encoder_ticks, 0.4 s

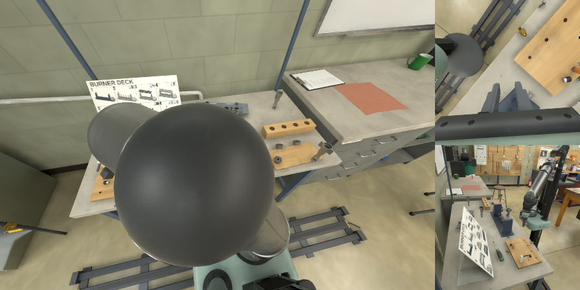R joints -97 17 -53 118 17 53 79, 300 324 127, 0 0 -100, 69 72 0, 27. Torso joints 432. Base. Camera 5 135 636, 59 -12 -80, -20 -98 0
943,2245,1448,3386,2245,2651,2944,27,432,0,0,2048

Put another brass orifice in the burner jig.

993,2329,1591,3314,2279,2628,2710,27,432,0,0,2048
